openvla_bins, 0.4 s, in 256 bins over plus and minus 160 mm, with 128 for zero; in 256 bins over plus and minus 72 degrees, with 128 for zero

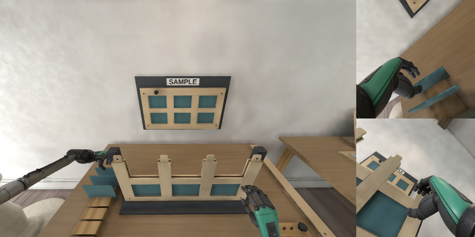R 277 322 496, -12 -23 97, -7 -97 -24, 51, tips 15 13 125, 21 80 125, 4 80 125, -13 80 122, -27 82 109. L -437 286 720, -1 88 48, -2 47 -88, 26, tips 15 -27 124, 24 -67 125, 7 -67 126, -10 -40 66, -21 -39 60. Base. Head 0 28. Camera 1492, 0 -88 -48

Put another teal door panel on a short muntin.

128 128 128 128 128 128 137 128 128 128 128 128 128 128 128 128 128 128 128 128 128 128 130 134 132 128 129 128 68 128 128 128 128 128 128 128 128 128 128 128 128 128 128 128 128 128 128 128 128
